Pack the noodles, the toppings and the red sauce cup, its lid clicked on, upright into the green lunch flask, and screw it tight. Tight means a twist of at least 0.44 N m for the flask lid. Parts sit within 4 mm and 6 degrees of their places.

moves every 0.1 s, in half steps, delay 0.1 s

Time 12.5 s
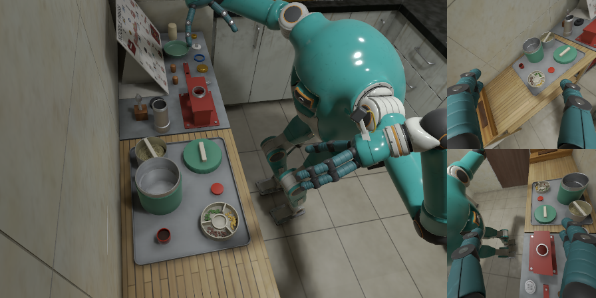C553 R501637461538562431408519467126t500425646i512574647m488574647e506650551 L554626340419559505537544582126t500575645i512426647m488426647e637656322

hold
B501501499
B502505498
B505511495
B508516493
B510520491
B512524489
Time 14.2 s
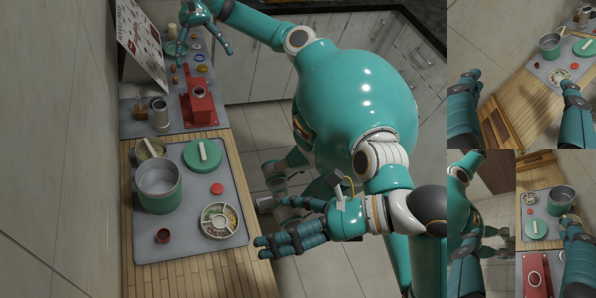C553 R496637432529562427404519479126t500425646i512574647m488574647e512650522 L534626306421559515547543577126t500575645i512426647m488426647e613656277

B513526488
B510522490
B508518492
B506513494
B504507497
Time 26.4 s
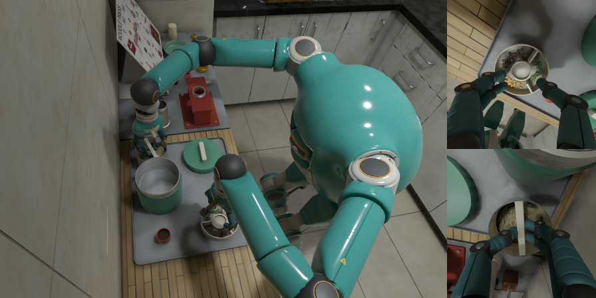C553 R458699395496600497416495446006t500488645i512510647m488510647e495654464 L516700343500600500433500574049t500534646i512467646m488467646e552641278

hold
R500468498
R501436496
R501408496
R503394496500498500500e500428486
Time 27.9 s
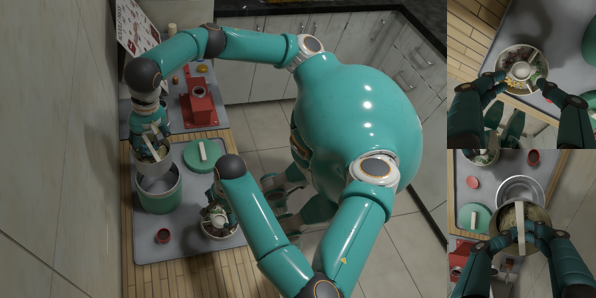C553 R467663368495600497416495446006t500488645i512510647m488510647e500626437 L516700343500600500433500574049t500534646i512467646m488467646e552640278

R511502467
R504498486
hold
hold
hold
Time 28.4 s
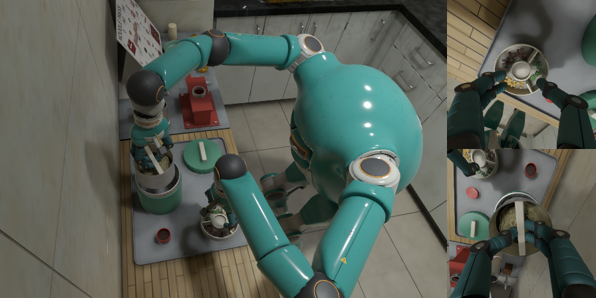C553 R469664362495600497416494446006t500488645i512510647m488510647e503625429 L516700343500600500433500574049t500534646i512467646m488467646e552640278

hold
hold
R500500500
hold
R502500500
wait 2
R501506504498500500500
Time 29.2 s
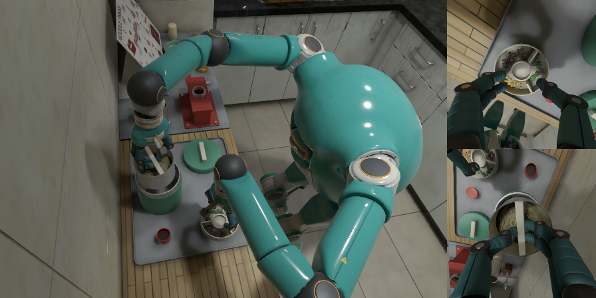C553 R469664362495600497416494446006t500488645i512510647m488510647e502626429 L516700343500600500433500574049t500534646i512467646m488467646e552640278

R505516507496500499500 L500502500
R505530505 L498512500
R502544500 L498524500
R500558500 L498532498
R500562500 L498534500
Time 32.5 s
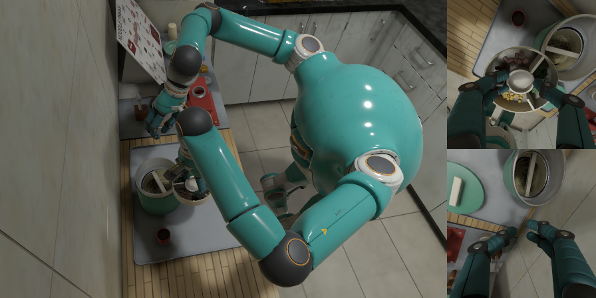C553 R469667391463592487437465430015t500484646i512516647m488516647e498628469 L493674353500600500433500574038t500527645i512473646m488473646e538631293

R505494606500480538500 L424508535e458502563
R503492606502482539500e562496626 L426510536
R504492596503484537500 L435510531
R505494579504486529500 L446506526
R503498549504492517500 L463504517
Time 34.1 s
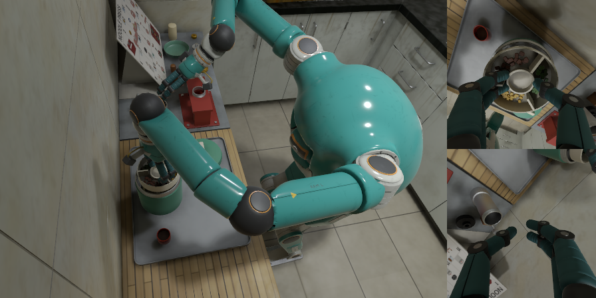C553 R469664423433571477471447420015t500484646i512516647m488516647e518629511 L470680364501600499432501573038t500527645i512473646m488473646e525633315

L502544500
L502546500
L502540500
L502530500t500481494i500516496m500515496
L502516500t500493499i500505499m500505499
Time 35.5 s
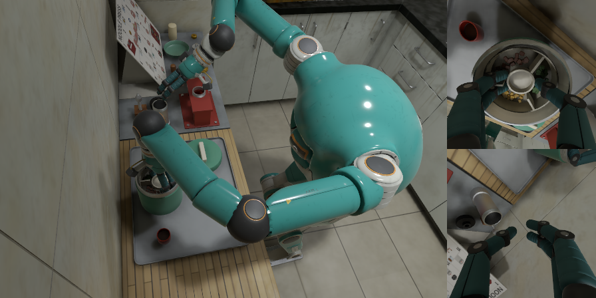C553 R469664423433571477471447420015t500484646i512516647m488516647e518629511 L470692363501600499432502573042t500530645i512470647m488471646e524639314

L504442501500498500500t500502500i500498500m500497500
L514420502500482502500
L530420504500464502500t500502500
L559448511500448500500
L587486515500436500500t500501500
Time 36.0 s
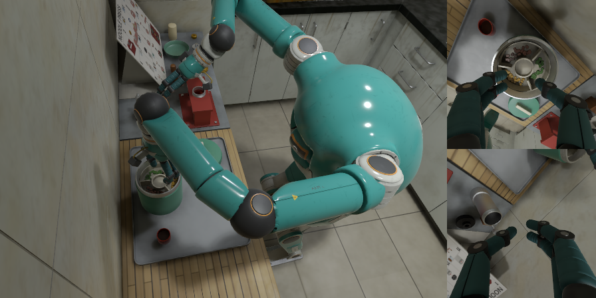C553 R469664423433571477471447420015t500484646i512516647m488516647e518629511 L473677364500600499423501563046t500532645i512469647m488469646e526632313

L597510514500432500500
L597524516502430500500
L588544517502430500500e519504464
L579562514502430498500
L567576510502430498500
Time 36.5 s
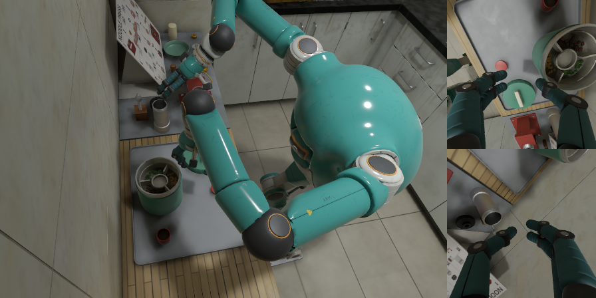C553 R470664423433571477471447420015t500484646i512516647m488516647e518629511 L498680368499600499400499506047t500532645i512468647m488468646e531630302

L555584508502432498500
L545576509500442498500
L535560507500456500500
L521536505502476500500
L510514501
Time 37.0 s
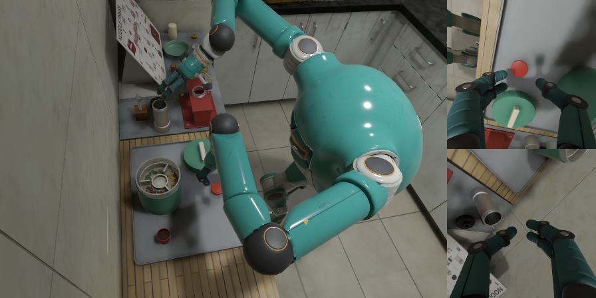C553 R469664423433571477471447420015t500484646i512516647m488516647e518629511 L513699370500600499413499451047t500532645i512468647m488468646e532638299

L502502500500498500500
hold
L498500500
hold
hold
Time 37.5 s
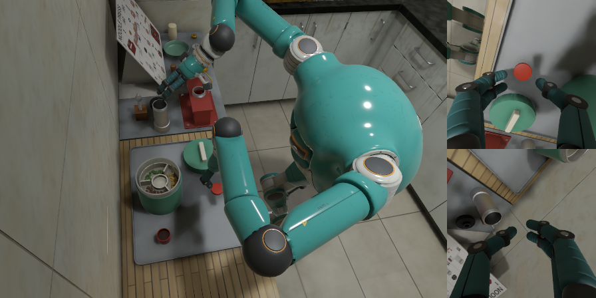C553 R469664423433571477471447420015t500484646i512516647m488516647e518629511 L514701371500600500415500448047t500532645i512468647m488468646e532639298

hold
L498512498
L496524497
L496532497
L496536497t500496500i500504500m500504500
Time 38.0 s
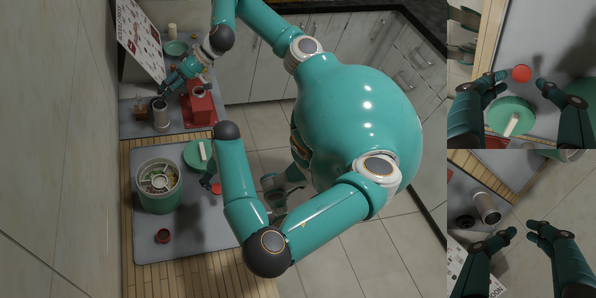C553 R469664423433571477471447420015t500484646i512516647m488516647e518629511 L513705370500600500415500448047t500532645i512468647m488468646e532640298

L496534499i500505500m500505500
L498528500t500496500i500505500
L500520500t500496500i500505500m500505500
L502514500t500496500i500505500m500505500
L502508500t500496500i500505500e500496502
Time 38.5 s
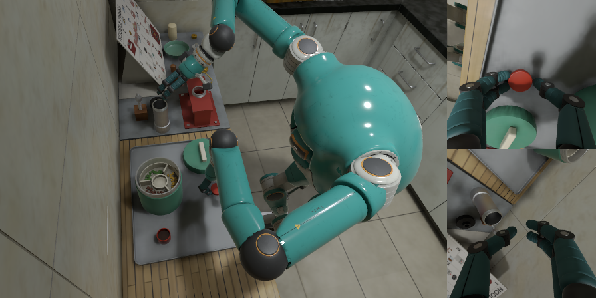C553 R469664423433571477471447420015t500484646i512516647m488516647e518629511 L513712370500600500415500448036t500527645i512474647m488474646e532645298

Lt500501500i500501500m500500501
Lt500489497i500508498m500508498
Lt500476491i500517494m500517494
Lt500467485i500525490m500525490
Lt500469486i500524491
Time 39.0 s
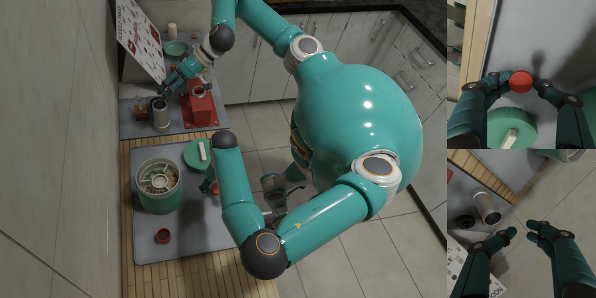C553 R469664423433571477471447420015t500484646i512516647m488516647e518629511 L513713370500600500415500448031t500524645i512477646m488476646e532645298

L498498498t500469486i500525491m500525491
L491476491
L481454479t500470486
L460452456
L439462432
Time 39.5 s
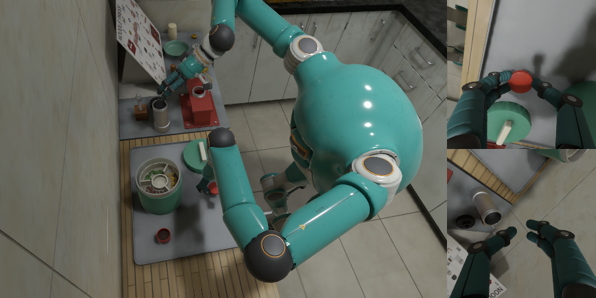C553 R469664423433571477471447420015t500484646i512516647m488516647e518629511 L510706367500600500415500448030t500524644i512477646m488476646e533642297

L430468423
L428470423
L430476423
L432486423
L436500428
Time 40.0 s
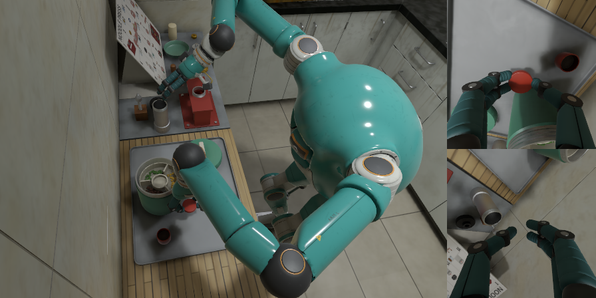C553 R469664423433571477471447420015t500484646i512516647m488516647e518629511 L491699346500600500415500448030t500524644i512477646m488476646e539638289

L441510435
L451514446
L462514458
L475510474
L490504488
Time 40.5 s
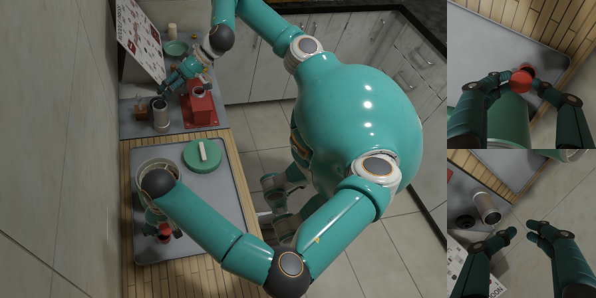C553 R469664423433571477471447420015t500484646i512516647m488516647e518629511 L477701331500600500415500448030t500524644i512477646m488476646e539641289

hold
L500500500
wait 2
L498506498498500500500
L497512495
L497518495
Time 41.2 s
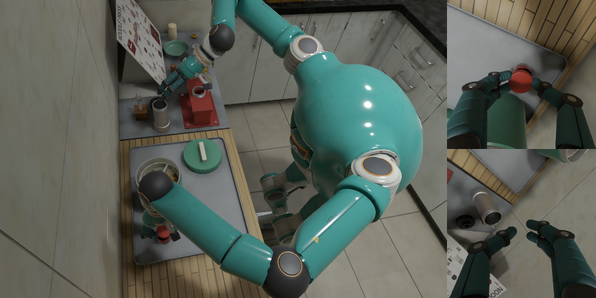C553 R469664423433571477471447420015t500484646i512516647m488516647e518629511 L476702330500600499415499448030t500524644i512477646m488476646e539641289

L498518498
L498518500
L500518500e500500500
L500520500
L500522498
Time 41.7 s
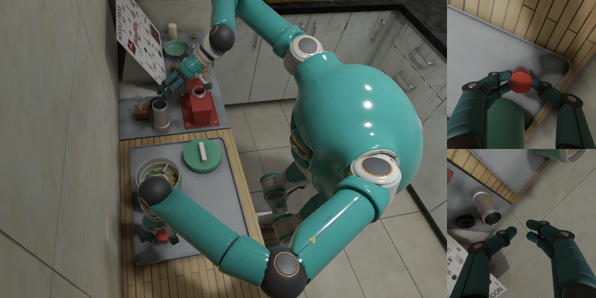C553 R470664423433571477471447420015t500484646i512516647m488516647e518629511 L476706329500600499415499448030t500524644i512477646m488476646e538643290

L500522498
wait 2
Rt500495501i500504501m500504501
Rt500473504i500526504m500526504
Rt500444499i500549501m500551501
Rt500429485i500571488m500567490
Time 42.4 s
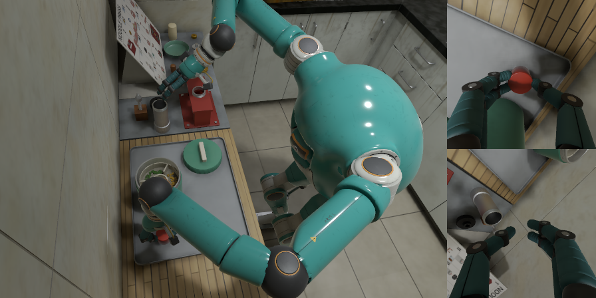C553 R470664423433571477471447420027t500477647i512521648m488521648e518629511 L476707330499600500415499448030t500524644i512477646m488476646e538643290

Rt500441479i500565478m500558482
Rt500463479m500543479
Rt500482487i500521486m500524485
hold
hold
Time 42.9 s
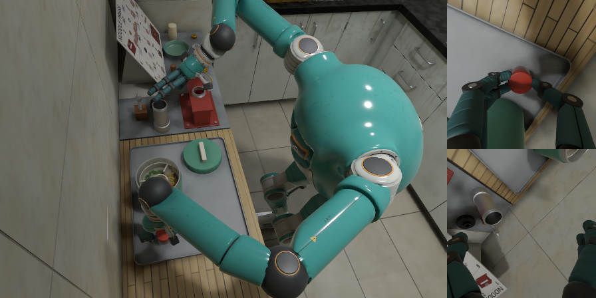C553 R470664423433571477471447420126t500405632i512599631m488598632e518629511 L476707330499600500415499448030t500524644i512477646m488476646e538643290

hold
R514514488505496491500t500508507i500491505m500491505 L502490498
R532526472513492482500t500512510i500487508m500487508 L502456500
R548534463518490474500t500512510i500488508 L497418508
R559540458521488469500t500512509i500488507m500489507 L498396516
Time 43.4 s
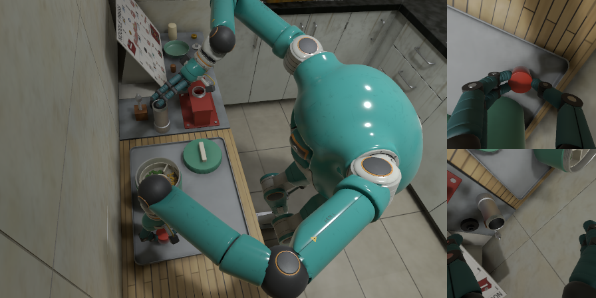C553 R473667420438576479470453417126t500404631i512595633m488595633e515629508 L476703329500600499415500448030t500524644i512477646m488476646e539641290

R559544454521484465500t500506504i500493505 L497390522
R557550456519484464500t500506504i500494504m500494504 L497396524
R554556459517484464500i500498501m500498501 L494408542
R550562463517484464500t500511505i500492503m500492503e470516441 L489424561
R541570468517482464500t500501501i500497501m500498501 L484458585
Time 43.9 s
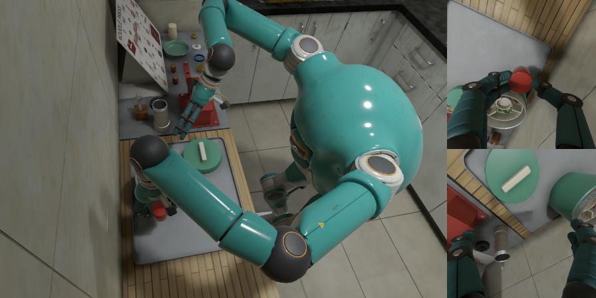C553 R490680409468594489472479406126t500415639i512584641m488584640e503631491 L475675336500600499415499448030t500524644i512477646m488476646e536629296

R532572472515482464500t500507504i500493504m500493504 L482492598
R525566479511486467500t500512505i500489505m500490505 L482518592
R518554485507490477500t500499500i500503499m500502499 L485534575e474506551
R512534490504494488500t500493496 L491540549
R505514495501498496500 L496538526
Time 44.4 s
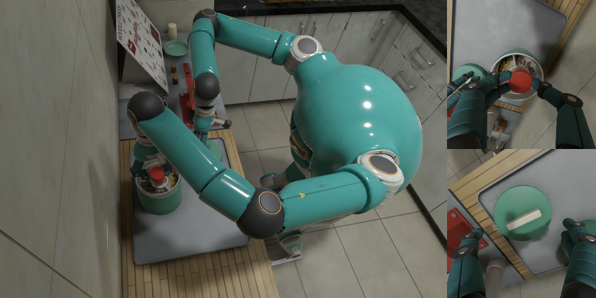C553 R499698402498600500482499402126t500427645i512574645m488575645e498640478 L470674359500600499415500448030t500524644i512477646m488476646e527627313

R502504498 L499526508
Rt500498499 L500512502
Rm500501500
hold
hold
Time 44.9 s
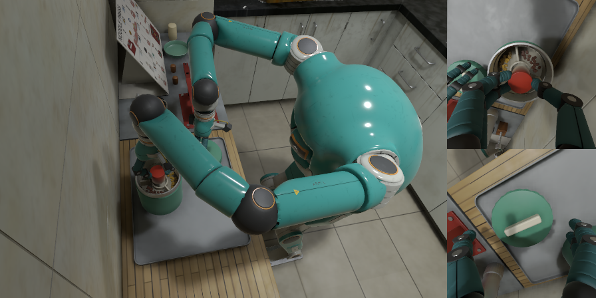C553 R500700402500600500483500402126t500416640i512583641m488583641e497641477 L470679363500600499415499448030t500524644i512477646m488476646e525630314

R498512500 L502506500502500500500
R498524498 L504512501
R498532498 L504518499
R498532498 L502522500
R498530500 L500524500
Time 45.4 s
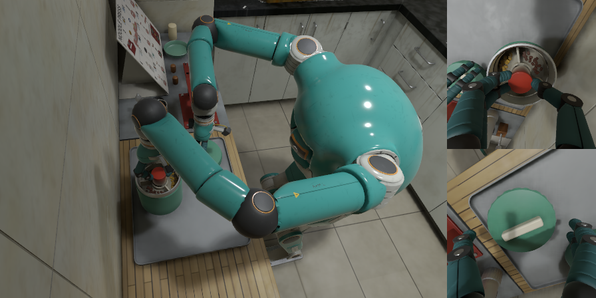C553 R499705401500600500483500402126t500416640i512583641m488583641e497644477 L470682363500600500415500448030t500524644i512477646m488476646e526631313

R500528500t500505503i500497502m500496503 L500520500t500477491i500519494m500519494
R500522500m500495503 L500512500t500492497i500507498m500507498
R500514500t500505503i500496503m500495503 Lt500501500i500499500m500499500
Rt500504502i500496502m500494503 Lt500502500i500498500m500498500
R500502500t500503502i500495503m500495503 Lt500503500i500497500m500497500
